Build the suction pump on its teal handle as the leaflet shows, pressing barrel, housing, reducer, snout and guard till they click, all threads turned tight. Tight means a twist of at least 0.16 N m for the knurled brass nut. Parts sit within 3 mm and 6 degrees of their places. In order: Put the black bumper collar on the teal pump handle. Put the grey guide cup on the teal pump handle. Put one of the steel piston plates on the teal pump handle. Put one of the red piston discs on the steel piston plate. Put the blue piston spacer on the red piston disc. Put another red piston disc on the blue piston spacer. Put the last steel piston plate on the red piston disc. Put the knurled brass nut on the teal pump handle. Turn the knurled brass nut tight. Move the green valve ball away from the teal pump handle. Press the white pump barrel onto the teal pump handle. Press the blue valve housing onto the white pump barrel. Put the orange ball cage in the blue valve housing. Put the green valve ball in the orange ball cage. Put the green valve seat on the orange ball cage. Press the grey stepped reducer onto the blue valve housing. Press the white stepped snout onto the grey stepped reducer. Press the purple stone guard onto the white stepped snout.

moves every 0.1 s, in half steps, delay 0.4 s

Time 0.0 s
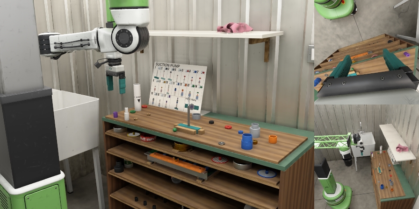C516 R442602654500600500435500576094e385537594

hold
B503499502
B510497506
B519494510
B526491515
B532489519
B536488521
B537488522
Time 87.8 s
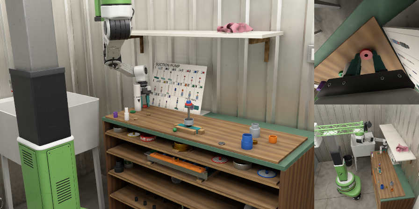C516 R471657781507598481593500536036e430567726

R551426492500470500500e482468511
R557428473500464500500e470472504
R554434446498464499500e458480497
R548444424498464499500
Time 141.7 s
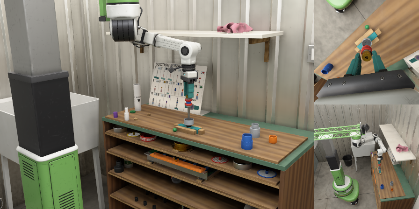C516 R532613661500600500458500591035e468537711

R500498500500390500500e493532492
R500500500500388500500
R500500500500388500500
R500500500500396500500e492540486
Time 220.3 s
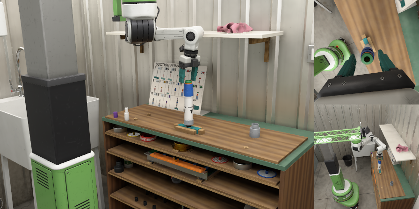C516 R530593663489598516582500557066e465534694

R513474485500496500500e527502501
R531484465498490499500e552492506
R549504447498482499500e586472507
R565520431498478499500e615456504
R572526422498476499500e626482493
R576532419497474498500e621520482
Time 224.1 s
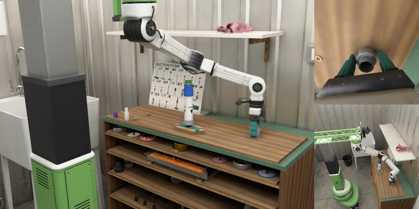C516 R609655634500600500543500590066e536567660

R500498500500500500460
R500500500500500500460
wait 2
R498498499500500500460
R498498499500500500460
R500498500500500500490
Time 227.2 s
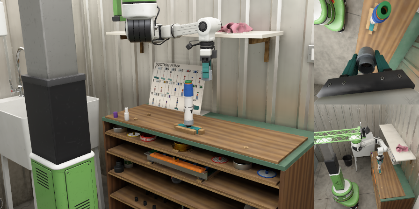C516 R550581639501600500530500595048e491534694

R451504557501490503500e419516493
R463526545501486503500e432506491
R476536530502488501500e449500492
R488536516500492500500e469500494
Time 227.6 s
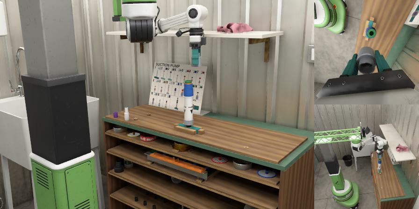C516 R539569652501600500527500596048e474532695

R497526505e483506497
R500512500e494506499
Re500498500
hold
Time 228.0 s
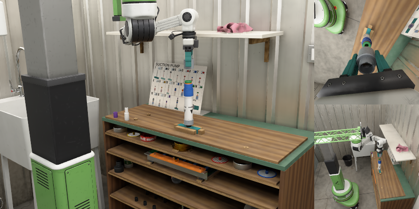C516 R532574661500600500519500598048e460535693

R500498500
R500500500
R498514499e494496499
R498530499e492498498
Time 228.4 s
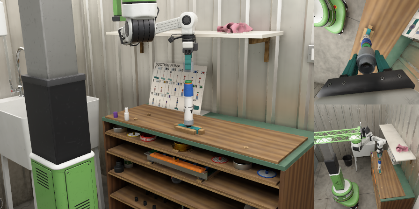C516 R532577661500600500518500598048e458535693

R498540499e489496499
R498544499e490510497
R498540499e493516496
R501538498
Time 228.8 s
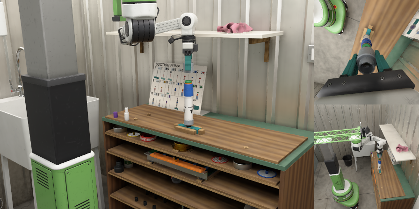C516 R532579661500600500518500598048e457535693

R500540500
R500544500
R500544500
R500538500
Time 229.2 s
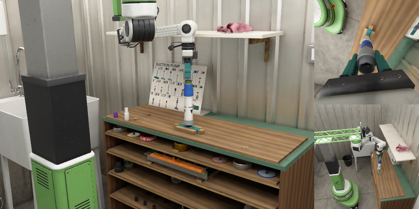C516 R531588661500600499518501598048e455536692

R498530499
R500522500
R500520500
R500524500
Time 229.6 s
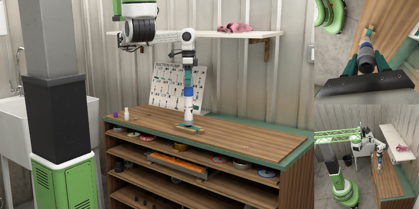C516 R531597661500600499518501598048e455542691

R498524499
hold
R500514500
R500502500
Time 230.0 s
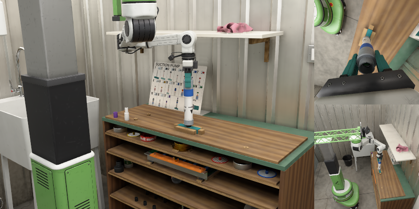C516 R532599661500600500518500598048e454544690

R500490500
R498482499
R498482499
hold
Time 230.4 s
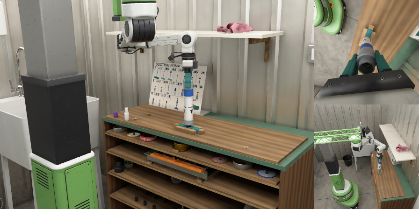C516 R532599661500600500518500598048e454544690

R500496500
hold
hold
R500508500
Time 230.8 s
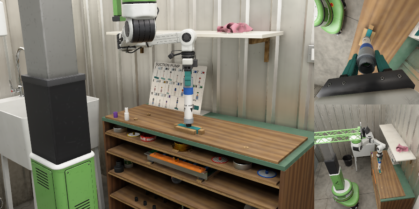C516 R531597661500600500518500598048e454543691

R498516499
hold
Re499494502
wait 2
R500500500500500500515
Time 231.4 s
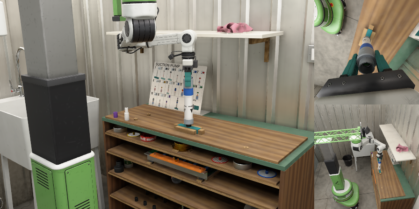C516 R531598661500600500518500598048e454544690

hold
hold
hold
hold
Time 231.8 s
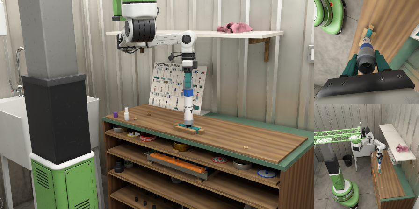C516 R531599661500600500518500598048e454544691

hold
hold
hold
R500468500
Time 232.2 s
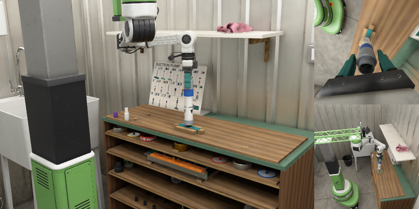C516 R531599661500600500518500598063e454544690

R500438500
R500424500
R497428501
R485448510e487480499
R468472521e465498489
R445496536e431506476
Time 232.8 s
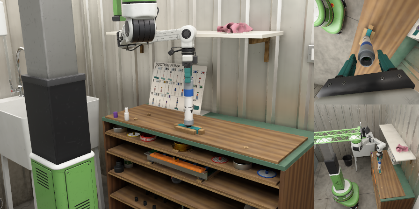C516 R531591661500600500518500598063e455540691

R430512545
R417526552
R413536556
R410544557
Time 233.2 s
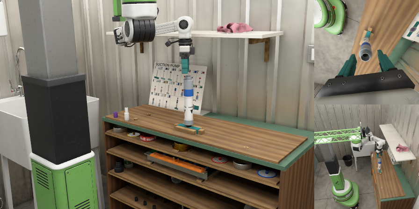C516 R527582664500600500518500598063e451536691

R413550556e411518433
R415554555e420514434
R415556555
R415556555
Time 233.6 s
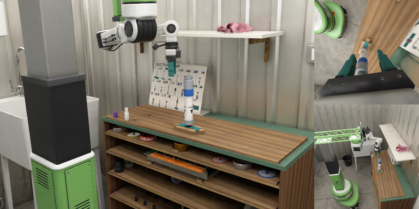C516 R510588675501600499518501598063e430539682

R416558554
R417558552
R416558554502500501500
R416558554e476524457
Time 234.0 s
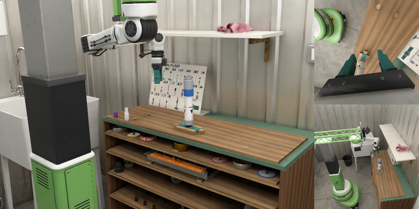C516 R492599687501600499518501598063e413543668

R418558555
R419558553
R419556553
R424552549
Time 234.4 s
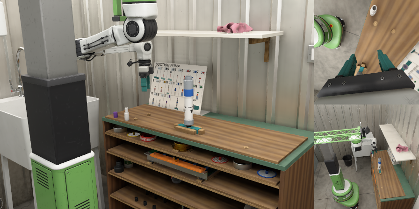C516 R474611698500600499518501598063e405548656

R431548544
R446546534
R460544526
R478540515
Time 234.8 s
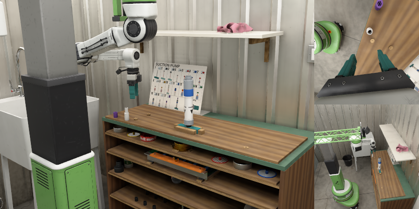C516 R457624709500600499518501598063e402552650

R492534507
R499522502
hold
hold
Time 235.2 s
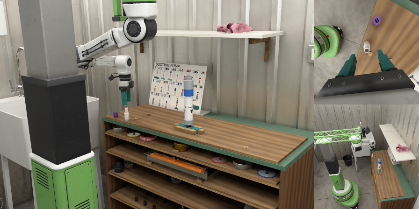C516 R447633716500600499518501598063e403556648

hold
R504510498500500500479
R505526496e505508503
R505550496
R501568498
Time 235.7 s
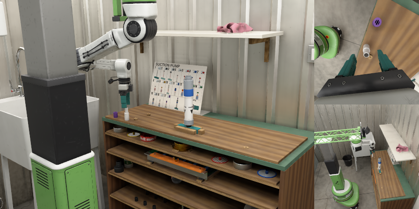C516 R446637716500600500518500598063e404559648

R500564500
R500548500
R498524499
hold
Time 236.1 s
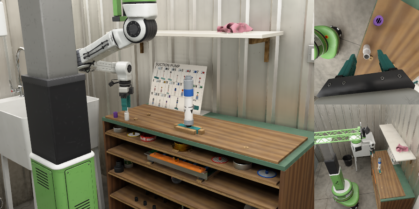C516 R447643716500600500518500598062e405561648

hold
hold
hold
R500500500500500500460
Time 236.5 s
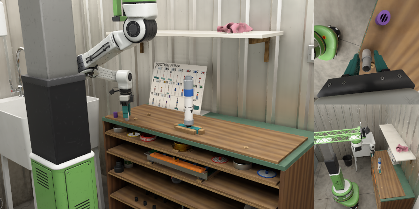C516 R447653715500600500518500598042e408566648

R500500500500500500460
R500500500500500500460
hold
R500498500500500500464
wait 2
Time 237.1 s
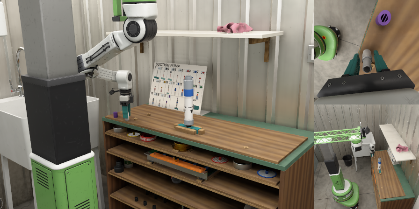C516 R447653715500600500518500598041e408566648

hold
R503486499
R506460497
R519438488
R541428473e483466502
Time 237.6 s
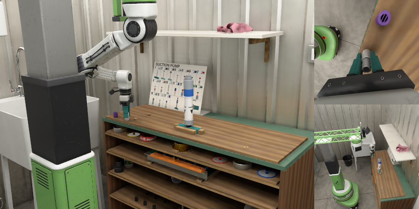C516 R447653716500600500518500598026e408566648

R559428462
R566428457
R569428456
R571426456
